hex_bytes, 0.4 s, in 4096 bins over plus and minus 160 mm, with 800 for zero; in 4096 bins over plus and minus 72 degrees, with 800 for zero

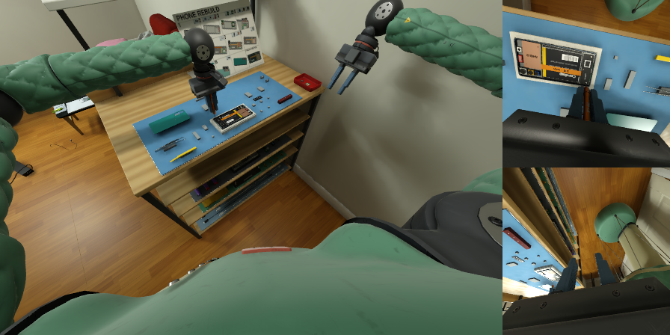R 306 348 574, -39 87 -31, 62 0 -79, 34. L -152 422 562, 0 100 0, -82 0 -57, 12. Base. Camera 505, 0 83 55, 100 0 0

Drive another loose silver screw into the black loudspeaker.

800800800800800800B1F7FA7FA7F87FC7FED45FF6800800800
